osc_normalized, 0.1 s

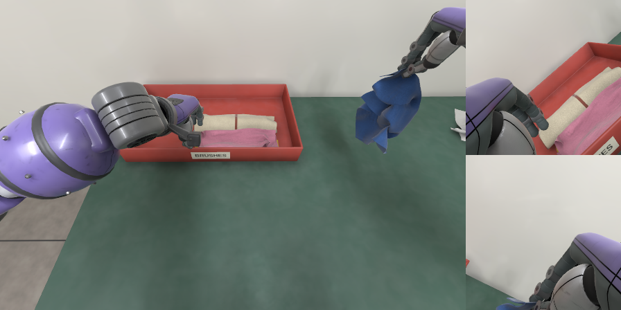R 500 -331 336, 33 -3 -94, 94 -12 33, 0, tips 15 37 125, 22 49 125, 6 49 126, -13 47 121. L 469 94 187, 17 -3 -99, -96 20 -17, 50, tips 15 -14 124, 21 -79 125, 4 -79 125, -13 -79 122. Base. Head 0 54. Camera 140 0 549, 59 0 -81, 0 -100 0

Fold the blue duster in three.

[-0.030, 0.075, 0.082, 0.000, -0.044, 0.012, 1.00, 0.000, 0.000, 0.000, 0.000, 0.000, 0.000, 0.000, 0.000, 0.000, 0.000, 0.000, 0.000, 0.000, 0.000, 0.000, 0.000, 0.000, 0.000, -0.05, 0.000, 0.000, 0.000, 0.000, 0.000, 0.000, 0.000, 0.000, 0.000, 0.000, 0.000, 0.000, 0.000, 0.000, 0.000, 0.000, 0.000]
